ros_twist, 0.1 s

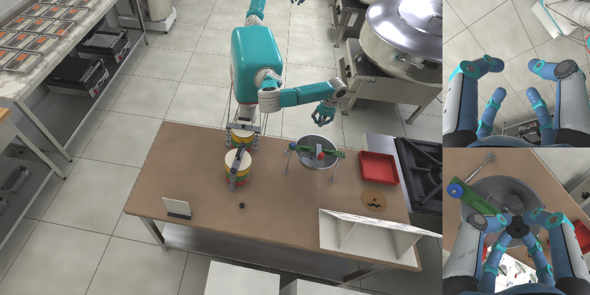R 245 -515 282, 0 0 -100, 95 -33 0, 21, tips 0 -16 123, 19 0 123, 0 18 123, -16 0 123. L 328 367 448, 0 0 -100, 1 -100 0, 42, tips 0 28 123, 28 0 123, 0 -28 123, -28 0 123. Base. Camera -310 -1288 1201, 5 58 -81, 100 -9 0

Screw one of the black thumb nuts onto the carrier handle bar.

right_twist: {linear: {x: 0.000, y: 0.000, z: 0.000}, angular: {x: 0.00, y: 0.00, z: 0.00}}
right_gripper: {position: 0.006}
right_thumb: {thumb_x: 0.000, thumb_y: 0.000, thumb_z: 0.000}
right_index: {index_x: 0.000, index_y: 0.000, index_z: 0.000}
right_middle: {middle_x: 0.000, middle_y: 0.000, middle_z: 0.000}
right_ring: {ring_x: 0.000, ring_y: 0.000, ring_z: 0.000}
left_twist: {linear: {x: -0.002, y: 0.001, z: -0.005}, angular: {x: 0.00, y: 0.00, z: 0.00}}
left_gripper: {position: 0.042}
left_thumb: {thumb_x: 0.000, thumb_y: 0.000, thumb_z: 0.000}
left_index: {index_x: 0.000, index_y: 0.000, index_z: 0.000}
left_middle: {middle_x: 0.000, middle_y: 0.000, middle_z: 0.000}
left_ring: {ring_x: 0.000, ring_y: 0.000, ring_z: 0.000}
cmd_vel: {linear: {x: -0.004, y: 0.003}, angular: {z: -0.07}}
